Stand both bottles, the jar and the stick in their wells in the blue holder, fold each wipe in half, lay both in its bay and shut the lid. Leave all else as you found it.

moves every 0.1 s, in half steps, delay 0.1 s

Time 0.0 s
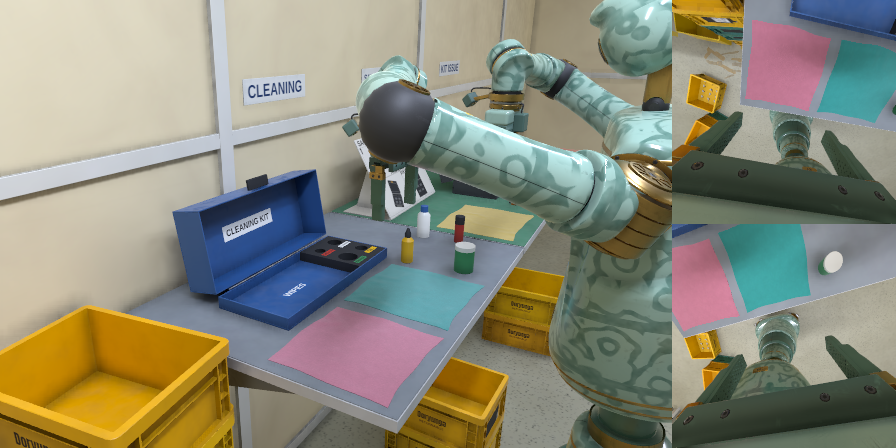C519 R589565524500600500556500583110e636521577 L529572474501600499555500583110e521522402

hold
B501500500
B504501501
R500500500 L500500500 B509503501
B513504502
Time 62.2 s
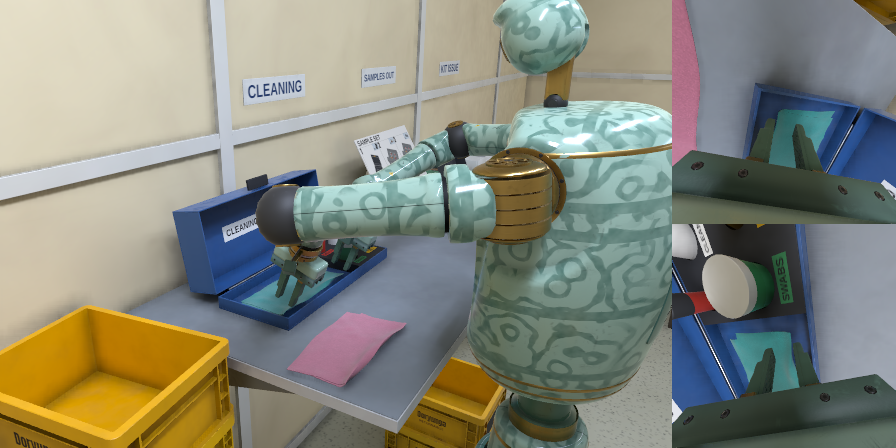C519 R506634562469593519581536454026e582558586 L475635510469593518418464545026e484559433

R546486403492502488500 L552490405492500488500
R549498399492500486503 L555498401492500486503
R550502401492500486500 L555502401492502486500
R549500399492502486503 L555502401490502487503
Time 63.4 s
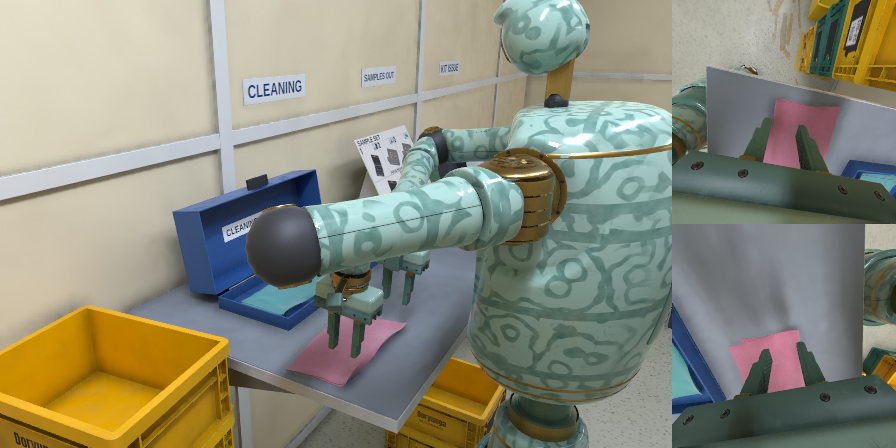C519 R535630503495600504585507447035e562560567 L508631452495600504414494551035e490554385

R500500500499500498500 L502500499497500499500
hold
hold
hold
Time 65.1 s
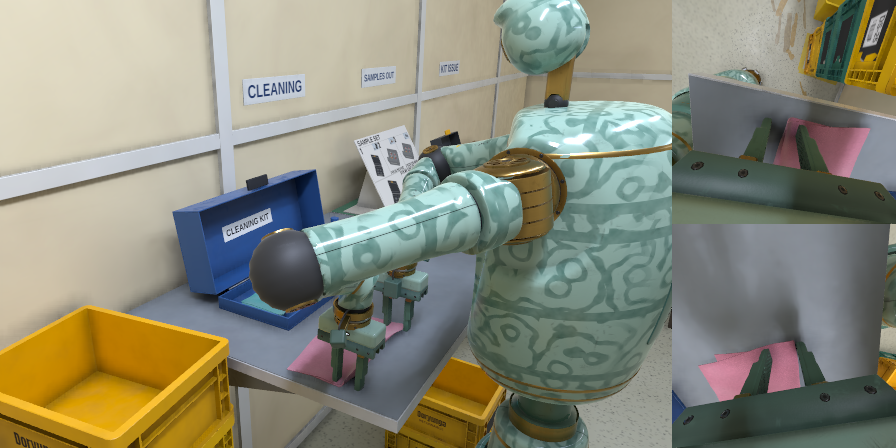C519 R535645502499600501585502448035e564571565 L509646450496600502414495551035e489561387

R517502490
R522502486
R524502485
R523502488501500502500
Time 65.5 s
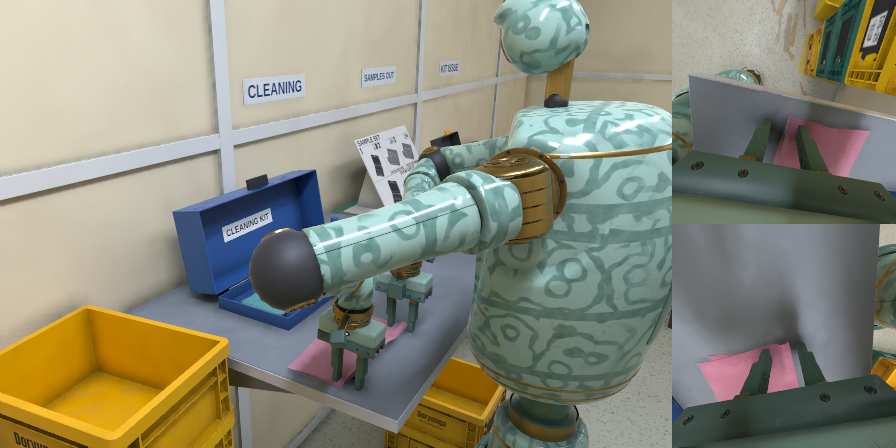C519 R538645501498600501585502448035e564571565 L509646450496600502414495551035e489561387

R516502493
R509502496
hold
hold
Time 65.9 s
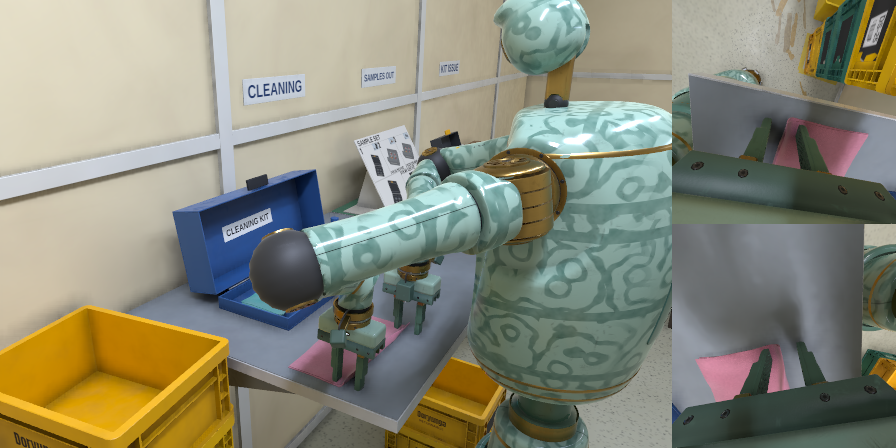C519 R541646499497600502585504448035e563572564 L509646450496600502414495551035e489561387

hold
R500502500 L498502501
R495502502 L493502503
R491502504500500500489 L490502507500500500489
R487502506 L487502510
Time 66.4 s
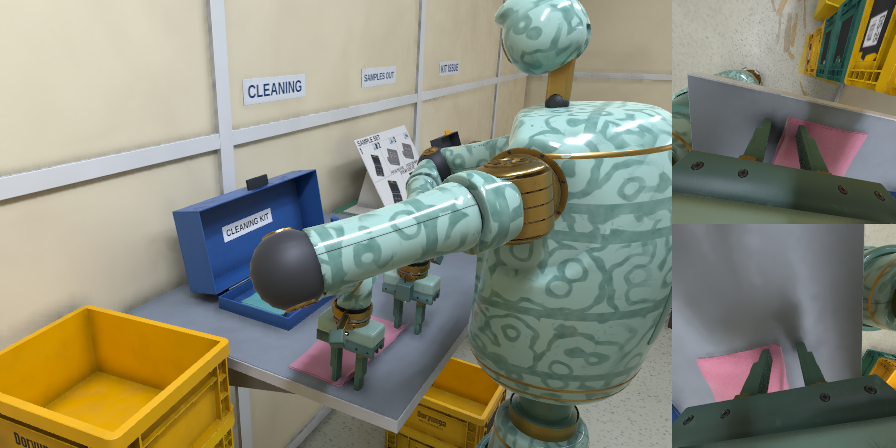C519 R540646499497600502585504448035e563572564 L508646451496600502414495551035e489561387

R485502507499500498486 L485500511500500500482
R485502507 L487500510
R488502503500500500494 L492502508501500502494
R492502501500500500494 L496502506503500501494
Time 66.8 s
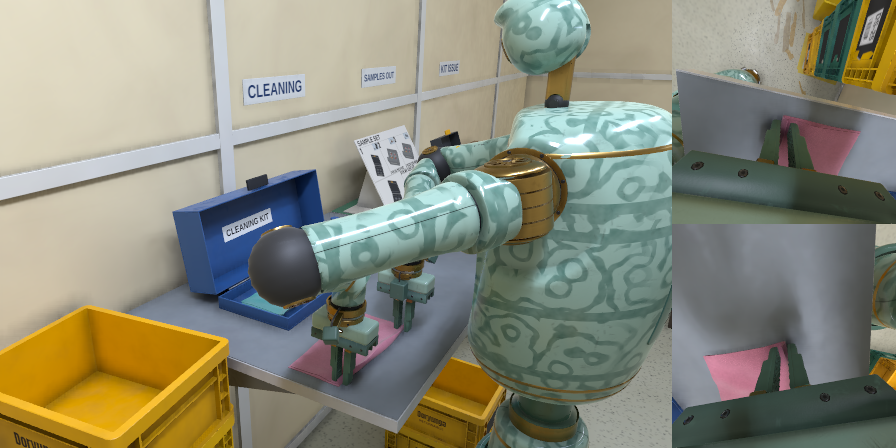C519 R538645500497600502585503448004e563571564 L506646453496600502414496551004e489561389

hold
L497502503500500500500
hold
hold
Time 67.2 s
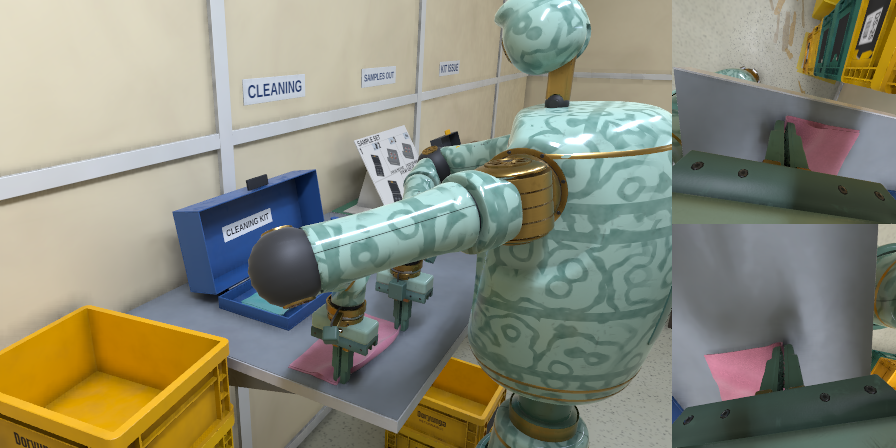C519 R537645500498600502585503448004e563571564 L506646453496600502414495551003e489561389

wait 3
R488468508502500505500 L489468505503500503500
R480434513506498508500 L481432511505500506500
R478412519506498508495 L479410512506498508500
R476404524506498508500 L478402514507498510500
